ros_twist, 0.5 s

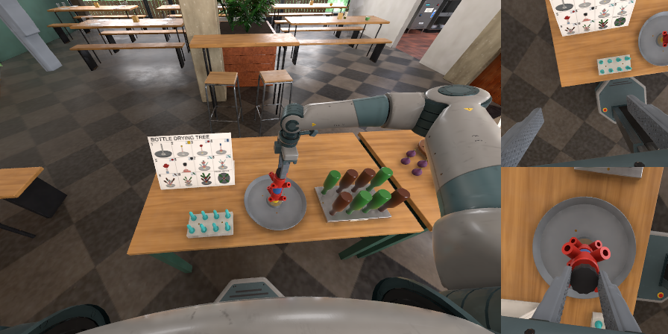R 559 -169 263, 0 -2 -100, -100 2 0, 40. L 447 358 723, 0 0 -100, 0 -100 0, 128. Base. Camera 132 -5 818, 64 -5 -77, -7 -100 0

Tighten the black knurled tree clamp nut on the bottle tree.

right_twist: {linear: {x: 0.002, y: 0.005, z: -0.009}, angular: {x: 0.01, y: 0.00, z: 0.80}}
right_gripper: {position: 0.054}
left_twist: {linear: {x: 0.000, y: 0.001, z: 0.000}, angular: {x: 0.00, y: 0.00, z: 0.00}}
left_gripper: {position: 0.128}
cmd_vel: {linear: {x: 0.000, y: 0.000}, angular: {z: 0.000}}
